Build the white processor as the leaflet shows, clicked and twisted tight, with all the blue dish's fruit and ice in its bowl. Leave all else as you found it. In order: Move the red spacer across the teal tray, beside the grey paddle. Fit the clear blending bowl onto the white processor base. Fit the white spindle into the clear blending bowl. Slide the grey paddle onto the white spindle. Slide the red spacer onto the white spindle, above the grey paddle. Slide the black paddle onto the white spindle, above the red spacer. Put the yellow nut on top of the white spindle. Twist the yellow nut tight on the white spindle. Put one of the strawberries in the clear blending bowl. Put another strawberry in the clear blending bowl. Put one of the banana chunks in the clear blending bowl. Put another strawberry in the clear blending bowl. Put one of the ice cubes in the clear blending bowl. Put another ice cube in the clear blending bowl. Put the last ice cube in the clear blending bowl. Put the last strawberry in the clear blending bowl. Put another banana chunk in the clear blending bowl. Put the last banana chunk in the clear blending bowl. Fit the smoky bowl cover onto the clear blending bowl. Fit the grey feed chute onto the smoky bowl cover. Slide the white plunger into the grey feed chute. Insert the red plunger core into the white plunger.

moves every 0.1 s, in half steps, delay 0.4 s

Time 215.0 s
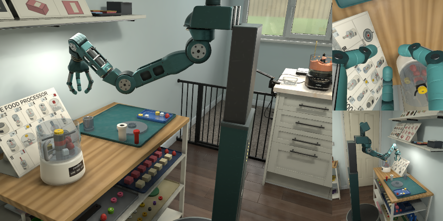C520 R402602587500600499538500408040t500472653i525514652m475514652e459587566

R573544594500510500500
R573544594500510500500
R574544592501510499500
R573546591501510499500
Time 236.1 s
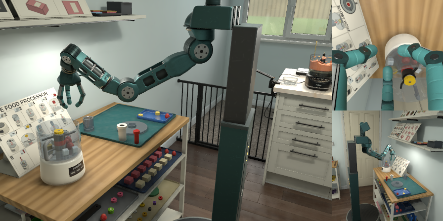C520 R397608559497600501546502411039t500472652i524514652m475514653e461589549

R543514618501528501500
R550518614501528501500
R556522611500528500500
R563526607500530500500
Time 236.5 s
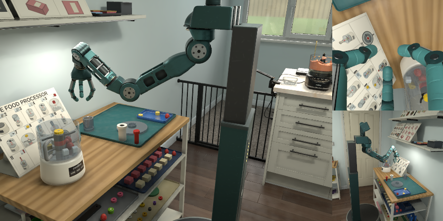C520 R404609586495600503529504404039t500472652i524514652m475514653e463594563

R571528603500532500500
R577530598500532500500
R581532591500532500500
R587534586499532499500
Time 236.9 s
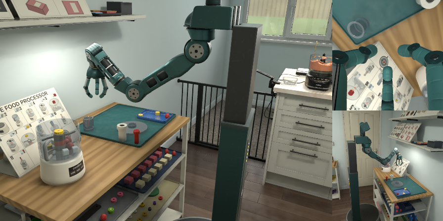C520 R416614610495600504508504400039t500472652i524514652m475514653e470599576

R591536582499532499500
R593536577499534499500
R595538573499534499500
R598540571499532499500
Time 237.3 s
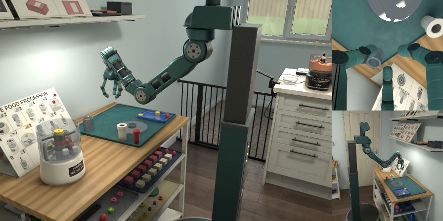C520 R434621630496600504483503401039t500472652i524514652m475514653e480605587

R599540569499532499500
R599540569497534497500
R599540569497534497500
R596540569499532499500
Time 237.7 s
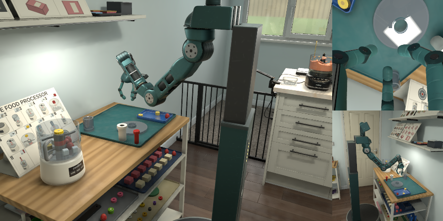C520 R456630646497600503459501409039t500472652i524514652m475514653e491611594

R598540571499530499500
R599540569499532499500
R596542566500530497500
R591546563500528497500
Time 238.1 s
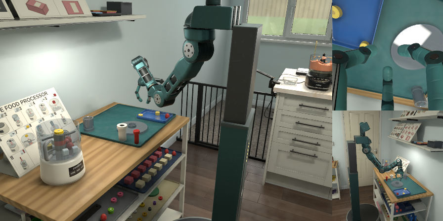C520 R477638661498600501438500422039t500472652i524514652m475514653e502613600

R566550548499522499500
R534552525500512500500
R512540508
R503518500
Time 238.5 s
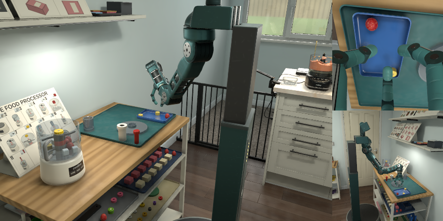C520 R499648675500600500422500438040t500472652i524514652m475514653e511612607

R500502500501500499500
hold
hold
hold
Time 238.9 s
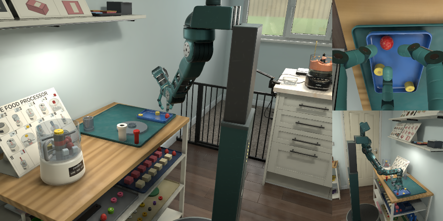C520 R504656678499600499419499442039t500472652i524514652m475514653e514612608

R496518501
R496536501
R496544501
R499542501
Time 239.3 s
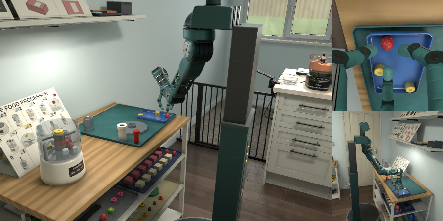C520 R504656678500600500419500442039t500472652i524514652m475514653e514612608

R500536500
R500526500
R500514500
hold
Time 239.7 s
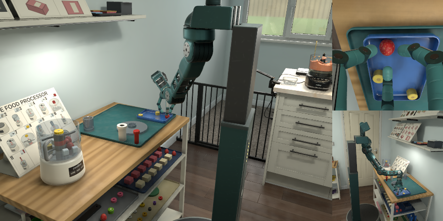C520 R503665679500600499419500442039t500472652i524514652m475514653e514612608

hold
hold
Rt500505500i496498500m505497500
hold
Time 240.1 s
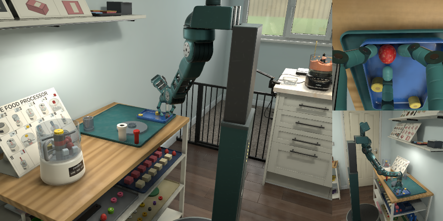C520 R503668679500600500419500442039t500472652i524514652m475514653e514613608

Rt500505500i496498500m505497500
Rt500505500i498499500m505497500
Rt500500499i500500499m505497500
Rt500499500m505497500
Rm505497500
Rm505497499
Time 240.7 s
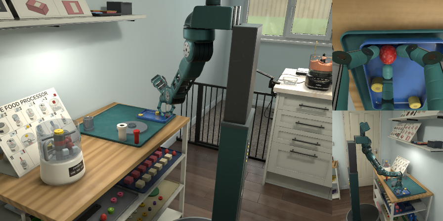C520 R503668679500600500419500442030t500477653i521512653m480511653e514613608

Ri501500501m506497500
Rt500505498i497498499m505497497
Rt500508497i493496497m507496495
Rt500507498i494497498m504498497
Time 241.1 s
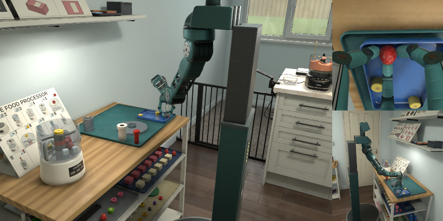C520 R503668679500600500419500442027t500476653i521512652m486508653e514613608

R500488500t500507497i494496497m505497497
R499466499t500507497i493496497m506496496
R486446488501494499500t500508497i492495497m507496496
R464436470501484499500
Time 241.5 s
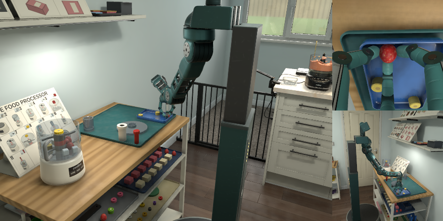C520 R503668679500600500419500442023t500477652i521512652m489506652e514613608

R441436451500474500500t500508497i492495497m507495496
R422442436499466501500t500509496i491494496m508495495
R412446428499462501500t500510496i490493495m510494495
R411450427499460499500t500511495i489493494m510493494
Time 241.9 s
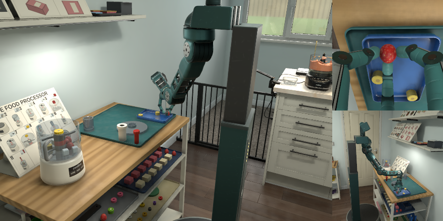C520 R501660677500600501421501439022t500478652i520512652m489506651e512614606

R411450427499460499500
R412450428497460500500i489493495
R412448428499458501500i490493495m510493494
R411448427499456501500
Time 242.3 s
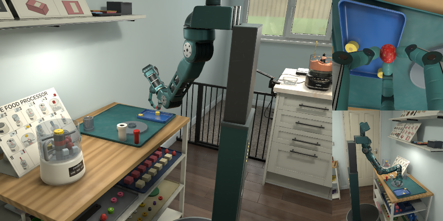C520 R484647663500600501439501421021t500478652i520511651m489506651e506616598

R411448427499458501500
R411448427500458500500i490493495m509493494
R411450427500458500500i490493495m509493494
R413450426497456500500t500507497i494495497m505495497
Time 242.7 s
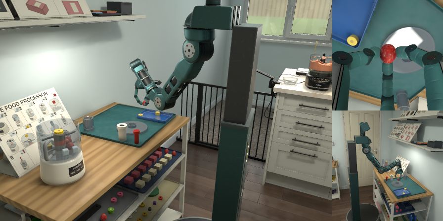C520 R464636648500600501466501406021t500478652i519511651m489506651e496615592

R415452423497456500500i494495497m505496497
R417452419499458501500i494495497m505495497
R420456413499458501500i494494497m505495497
R425460409500456500500i494494497m505495497
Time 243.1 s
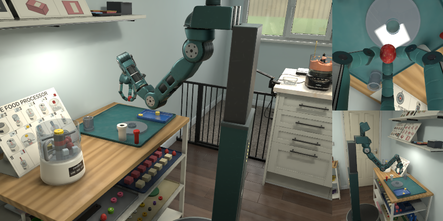C520 R445625632500600501498501400021t500478652i519511651m490506651e485610587

R429462405500456500500i494494497m505495497
R432464400499458501500i494494497m505495497
R438468397499458501500i494494497m505495497
R442472393499456501500i494494497m505495497
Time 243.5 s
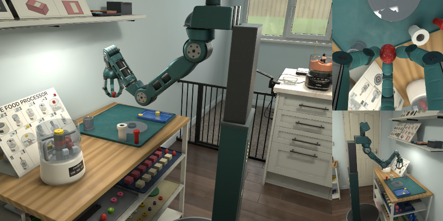C520 R426615614501600500530500405022t500478652i520511651m489506651e474603579

R446476392499456501500i494494497m505495497
R451478388499458501500t500508497i493494497m505494497
R457482385499458501500i493493497m505494497
R461486381499458501500i494494497m505495497
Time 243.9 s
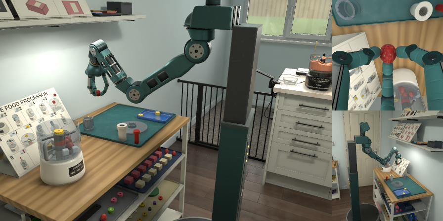C520 R412607593501600501559500419022t500478652i520511651m489506651e466597569

R467490381500460500500i493493497m505494497
R470492378499460501500i494494497m505495497
R477500377499460501500t500509496i492493496m506494496
R480508377499460501500t500510496i491492495m507493495
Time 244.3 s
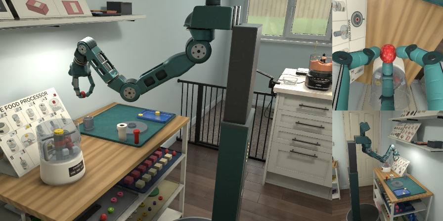C520 R401603568501600500582500443022t500478652i520511651m489506652e461591556

R483528390499464501500t500511495i489491494m509492494
R488558413499472501500i490491494m508492495
R493574442499482501500i490491494m508492495
R497566473499492501500i490491495m508492495
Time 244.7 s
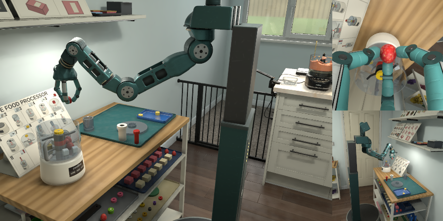C520 R394603541501600501595500470021t500478652i520511652m489506652e460587543

R500544494i490491495m508492495
R501520501t500509496i492493496m506493496
Rt500508497i494494497m503495498
Ri494494497m503495498
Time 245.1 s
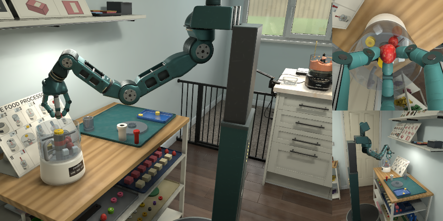C520 R391615524500600501599500489021t500479652i519511651m489506651e464591538

Ri494494497m504495498
Rt500504499i497497499m502497499
R499498501t500501500i499500500m501500500
R499496501t500499500i501500500m499500500
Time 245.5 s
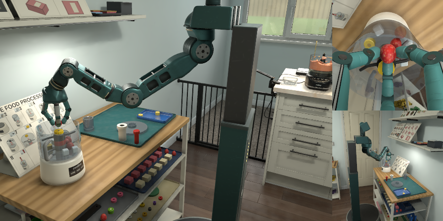C520 R391619524500600500599500489021t500478652i520511651m489506652e465592538

R500494500t500499499i501501499m499501499
R501482501t500498499i502501499m498501499
R501460504t500498500i502501500m497502500
R503452533500512500500t500495500i504503500m491505500
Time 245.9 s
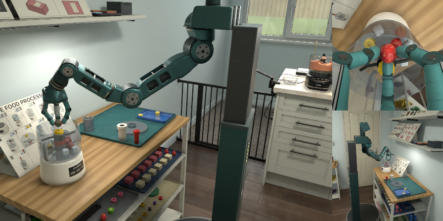C520 R391618524500600500599500489023t500477653i521512652m488507652e465592538

R507460575499528501500t500497501i503502501m489506501
R510472611499540501500t500498500i501501501
R510484626499546501500
R513492629499550501500
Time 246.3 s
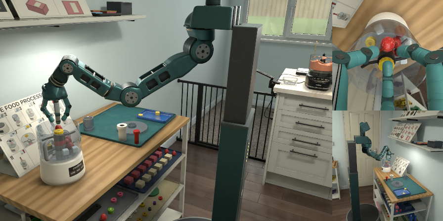C520 R391613525500600500599500488029t500475652i523513651m486508652e463590539

R517496628499552501500
R519498624500552503500
R522500624500552503500
R526504626500554503500
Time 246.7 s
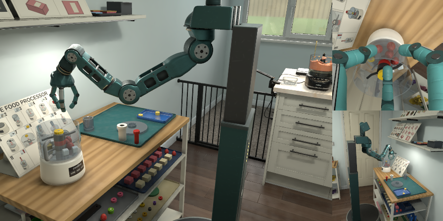C520 R394607549498600499591501458040t500472652i525514652m476514652e462592550

R530506624500554503500
R536508625499556501500
R540510621499556501500
R543512618501556501500
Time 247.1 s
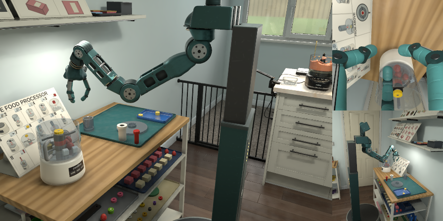C520 R399607576495600499567502426040t500472652i525514652m476514653e463594563

R548516617501556501500
R553520614500558503500
R558522613500558503500
R561526607500556503500
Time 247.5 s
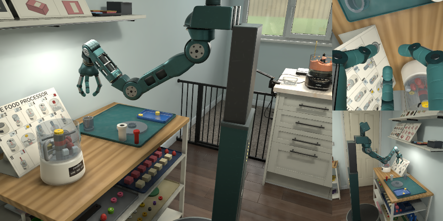C520 R407609603493600500531502405040t500472652i525514652m476514653e466595576

R565528603500556503500
R571532601500556503500
R574534598501554504500
R578538594501554504500
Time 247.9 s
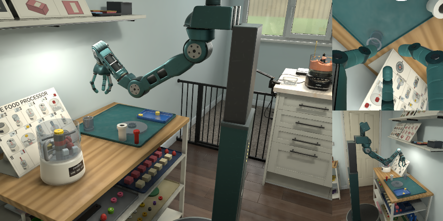C520 R420613628491600503488502401040t500472652i525514652m476514653e472596588

R580540590500554503500
R583542584501552501500
R586544581501550501500
R589546576500550503500
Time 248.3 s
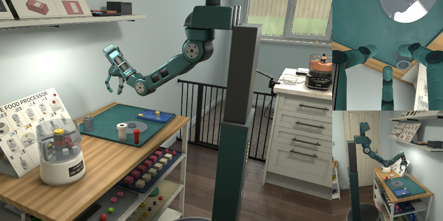C520 R435621649490599507448501414040t500472652i525514652m476514653e479598599

R592548573500550503500
R593550569501548501500
R595552565501546501500
R592554559501542501500
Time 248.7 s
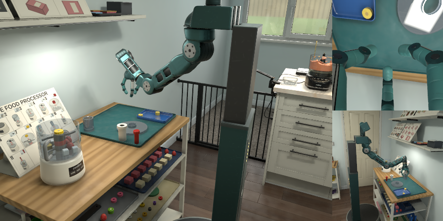C520 R454630668491599510419499441040t500472652i525514652m476514653e489598608

R588558552503538503500
R568560538501530501500
R537558520500516500500
R511540506500506500500
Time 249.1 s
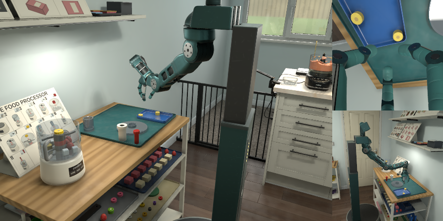C520 R475642682494599513404497473040t500472652i525514652m476514653e498597616

R501518499
hold
hold
hold
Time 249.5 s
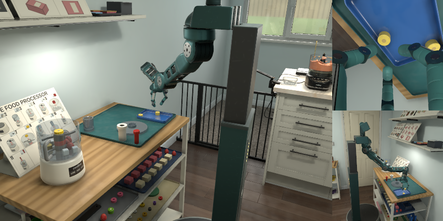C520 R488654689495599514400496491040t500472652i525514652m476514653e503596620

R500518500
R501538499501500501500
R500544497
R500540497
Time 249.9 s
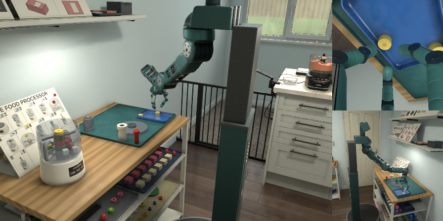C520 R488655689495599515400496491040t500472652i525514652m476514653e503596620

R500534500
R499528501
R500516500
R500504500
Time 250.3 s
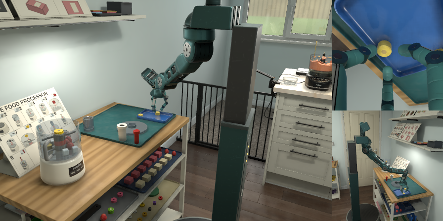C520 R488663688495599515400496491040t500472652i525514652m476514653e503596620

hold
hold
Rt500502500i498499500m503499500
Rt500504500i496498500m504497500
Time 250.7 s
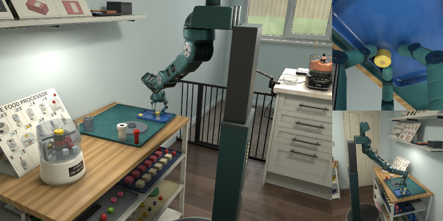C520 R488668688495599515400496491040t500472652i525514652m476514653e502595621

Ri496498500
Rt500504500i496498500m505497500
Rt500499500i496498500m501500500
Ri496498500
Ri496498500
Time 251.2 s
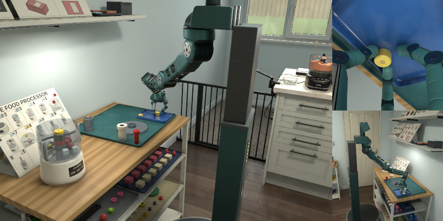C520 R488668688495599515400496491033t500475652i522513652m479512653e502595621

Ri496498500
Ri496498500
Ri496497500
Ri496497500
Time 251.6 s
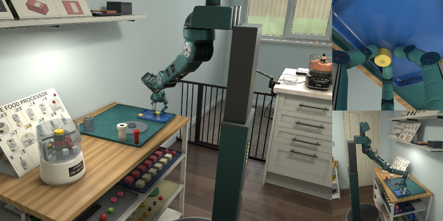C520 R488668688495599515400496491030t500474652i517510652m479512653e502595621

Ri495497500
Rt500502499i498499498m504498498
Rt500506498i494497496m509495496
R500496500t500508497i492496494m511494495
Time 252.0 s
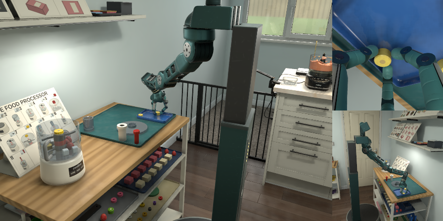C520 R488668688495599515400496491027t500474652i513507653m479512653e502595621

R500478500i493496496m509495496
R496456496501498499500
R477440475501488499500
R455436451501478499500t500508497i493495496m509495496
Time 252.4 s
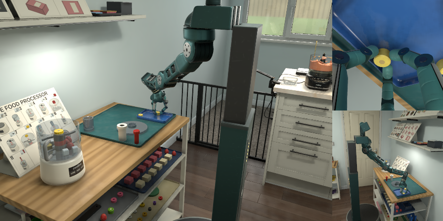C520 R488667688495599515400496491022t500475652i510506651m481511652e502595621

R438442432503470497500t500509497i491495495m511494495
R424448420504462499500t500510497i490494495m512493495
R417454416504458499500
R416454414503458497500t500509496
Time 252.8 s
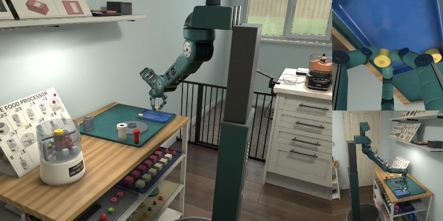C520 R483656684494599516402497483021t500475652i510506651m482511652e502602614

R419454415503458497500
R420454416504456499500
R420454416504454499500
R417454416506454497500
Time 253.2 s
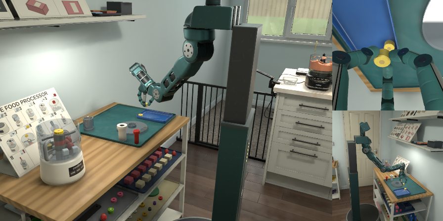C520 R465645666490598517411499455020t500476652i509505651m482510652e496609601

R417454416506454497500
R419454417504454499500
R420454419504456499500
R420454416503456497500
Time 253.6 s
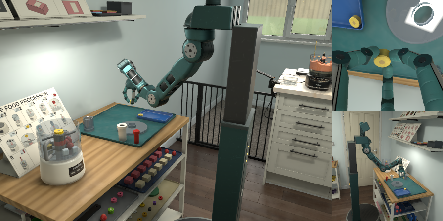C520 R447635648486598517431503428020t500476651i509505651m482510652e489611591

R422456412503458497500
R425458409503460500500t500510496i491494494
R429460405501462499500i491494494
R432464402501466499500i492494494
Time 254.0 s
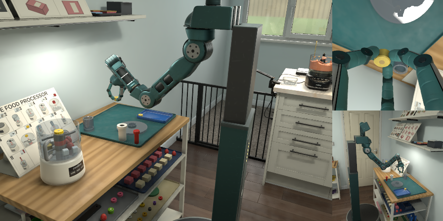C520 R429625630483597515459507409020t500476651i509505651m482510652e480608583

R436468398500470500500i492494495m512494494
R441470394499474499500i492494495
R445474393499476499500i492494495m512494494
R448476387499480499500i492493495
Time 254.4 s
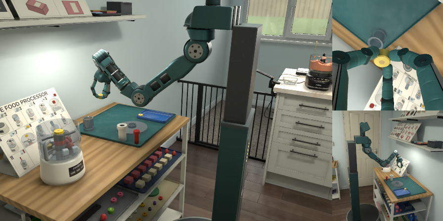C520 R413616610481597512486510401020t500476651i509505651m482510652e472603573

R454482385497484497500i492493495
R460484382494488497500i492493495
R465488382494492497500i492493495
R470492381496494498500i492493495m512494494
